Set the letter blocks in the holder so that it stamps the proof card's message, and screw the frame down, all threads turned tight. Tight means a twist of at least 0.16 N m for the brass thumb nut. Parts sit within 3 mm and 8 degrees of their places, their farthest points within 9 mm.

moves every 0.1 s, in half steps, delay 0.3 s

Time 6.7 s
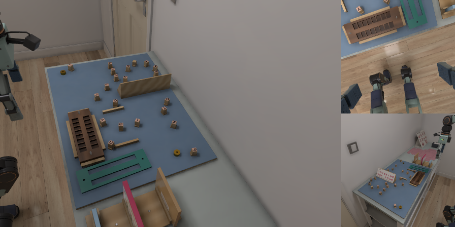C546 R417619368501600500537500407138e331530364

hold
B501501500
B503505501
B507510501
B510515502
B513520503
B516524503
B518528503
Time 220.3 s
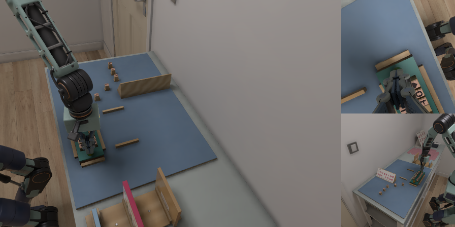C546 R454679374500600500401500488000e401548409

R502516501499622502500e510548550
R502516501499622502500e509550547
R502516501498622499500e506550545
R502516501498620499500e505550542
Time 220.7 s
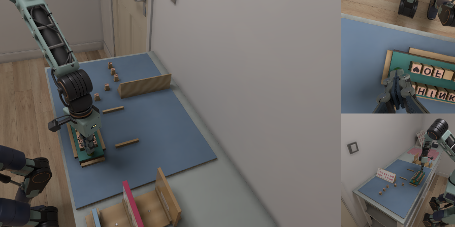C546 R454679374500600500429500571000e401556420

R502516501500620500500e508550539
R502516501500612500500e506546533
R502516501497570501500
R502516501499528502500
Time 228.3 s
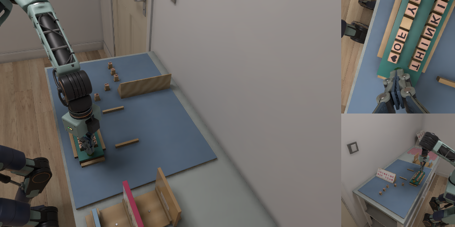C546 R453679374500600500551500586000e402572434

R497488501500404500500
R499496497500398500500e493462471
R501500496500396500500
R502500497500398500500
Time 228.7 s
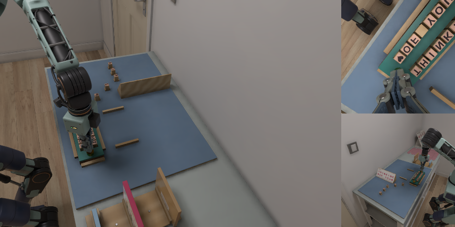C546 R453677374499600500513500599000e400567431

R504500498500400500500e499466463
R502500497500398500529
R501500498500398500500
R503500499502400501500e501470460
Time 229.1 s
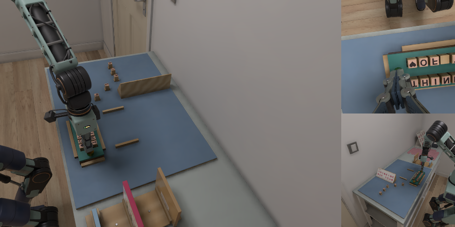C546 R453676374500600500439500579000e399558424

R504500501502398501500
R504502501500398500500
R503500499500398500500
R502500501500406500500e502480465
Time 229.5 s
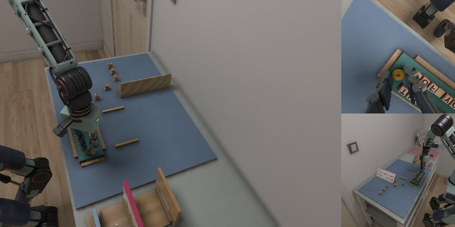C546 R454676373500600500401500514029e399551415

R502500501500442500500
R500502500500480500500
hold
hold
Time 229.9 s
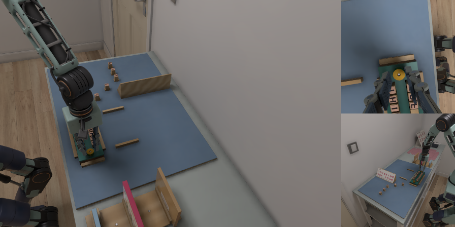C546 R454676373500600500416500446029e399546405

hold
hold
R500504500500492500500
R500510500500486500500
R500514500
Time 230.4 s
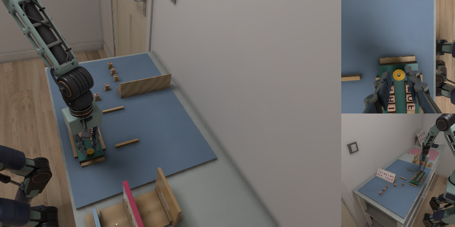C546 R454676373500600500418500443029e399545404

R500514500
R500512500
R500510500500500500485
hold
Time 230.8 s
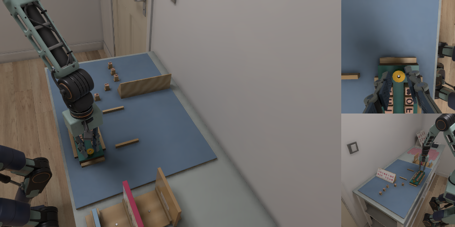C546 R454679373500600500422500438029e401546404

hold
R500500500
hold
hold
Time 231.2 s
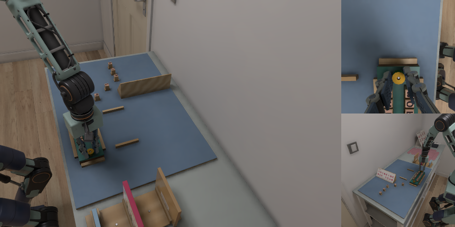C546 R454680373500600500422500438024e402547404

R500500500500502500500
R500500500500522500500
R498500499500544500500
R498500499500554500500
R498500499500552500500
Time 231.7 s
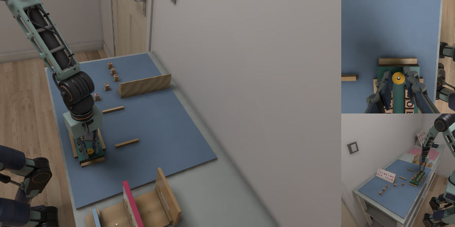C546 R454680373500600500422500438023e402547404

R500500500500532500500
hold
hold
R500500500500500500510
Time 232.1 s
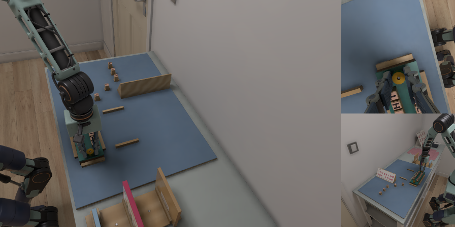C546 R454680373500600500405500468024e402548408

R500500500500500500505
hold
hold
R500498500
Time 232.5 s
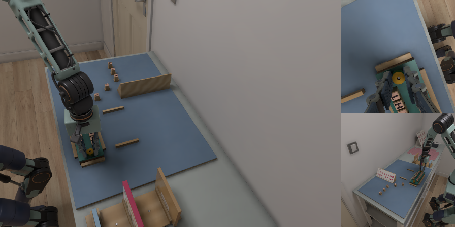C546 R454680373500600500404500473026e402549408

R500484500
R500468500
R500456500e470486502
R500450500
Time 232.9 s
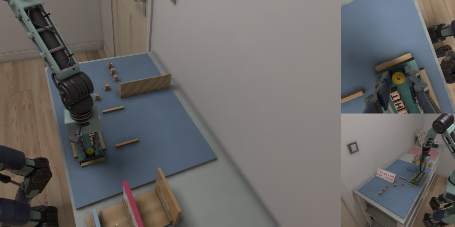C546 R454680373500600500404500473029e402549408

R500440500
R500432500500500500540
R500432500499500502540
R502436501499500502540
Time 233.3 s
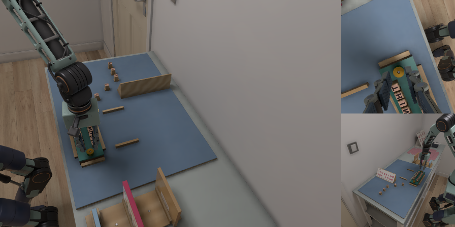C546 R454671373500600500404501473029e396545408

R502446501500500500533
R500458500
R498476499
hold
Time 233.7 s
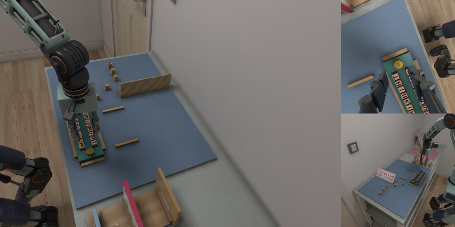C546 R454656373500600500404500473049e386540405

hold
hold
hold
hold
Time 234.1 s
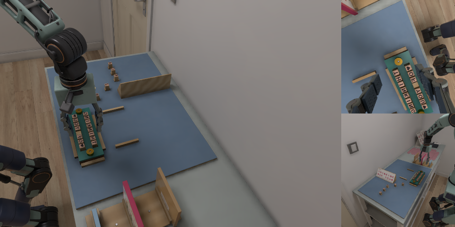C546 R454650373501600500404501473070e383538403

hold
hold
hold
hold
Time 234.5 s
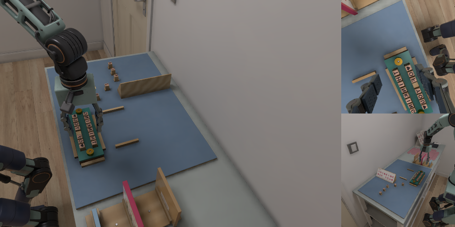C546 R454650373500600500404500473070e383538403

hold
hold
hold
hold
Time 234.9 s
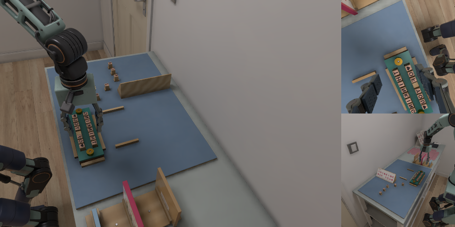C546 R454650373500600500404500473070e383538403

done
